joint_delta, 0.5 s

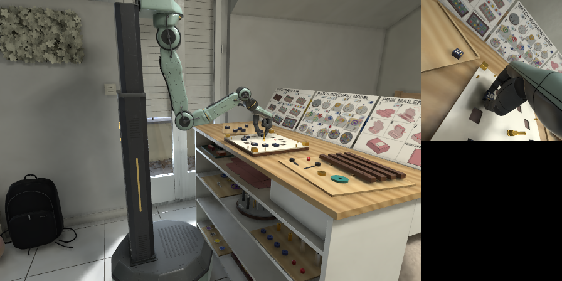R joints 15 4 116 5 -80 -14, 583 -96 46, 5 -7 -100, 100 -2 5, 11, tips 20 35 148, 21 75 150, 8 54 76, -14 52 67. Torso joints 670. Base. Camera -205 -1314 371, 35 90 -25, 93 -36 0

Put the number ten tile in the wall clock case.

R514524475524464502504t500496500i499503500m500499501r500499501 B500500500
